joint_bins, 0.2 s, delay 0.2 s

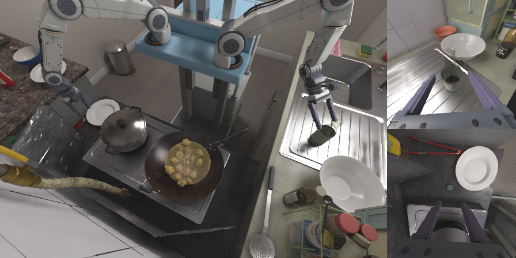R joints 31 60 88 0 32 -121, 699 -434 913, 0 0 -100, -100 0 0, 50. L joints 106 50 123 122 52 7, 310 679 1015, 51 66 -56, 79 -61 0, 80. Torso joints 850. Camera 945 346 1674, -45 -23 -86, -44 90 -1

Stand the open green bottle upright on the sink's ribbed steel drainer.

128 128 128 128 128 128 160 130 113 132 116 124 142 255 128
